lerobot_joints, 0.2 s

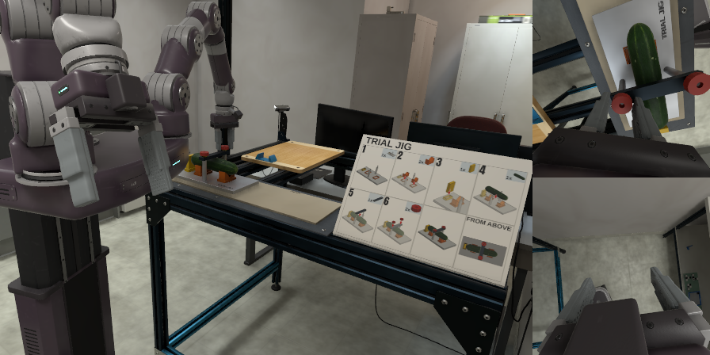R joints 34 -19 24 124 1 23 -23, 337 -374 326, 39 -26 -88, -24 -95 18, 94. L joints 91 38 11 98 1 32 43, 54 612 130, 1 2 -100, -71 -70 -2, 38. Torso joints 922. Base. Camera 593 -724 477, -26 92 -31, 96 28 4
{"right_j1.pos": 34.1, "right_j2.pos": -18.9, "right_j3.pos": 23.9, "right_j4.pos": 123.9, "right_j5.pos": 0.6, "right_j6.pos": 23.2, "right_j7.pos": -22.9, "right_grip.pos": 100, "left_j1.pos": 91.0, "left_j2.pos": 38.3, "left_j3.pos": 11.2, "left_j4.pos": 97.5, "left_j5.pos": 0.8, "left_j6.pos": 31.8, "left_j7.pos": 42.9, "left_grip.pos": 40, "t1.pos": 921.7, "forward.pos": 0.0, "left.pos": 0.0, "turn_left.pos": 0.0}

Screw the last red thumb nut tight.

{"right_j1.pos": 34.1, "right_j2.pos": -18.9, "right_j3.pos": 23.9, "right_j4.pos": 123.8, "right_j5.pos": 0.6, "right_j6.pos": 23.2, "right_j7.pos": -22.8, "right_grip.pos": 100, "left_j1.pos": 91.0, "left_j2.pos": 38.1, "left_j3.pos": 11.5, "left_j4.pos": 97.4, "left_j5.pos": 1.1, "left_j6.pos": 31.8, "left_j7.pos": 70.1, "left_grip.pos": 40, "t1.pos": 921.6, "forward.pos": 0.0, "left.pos": 0.0, "turn_left.pos": 0.0}
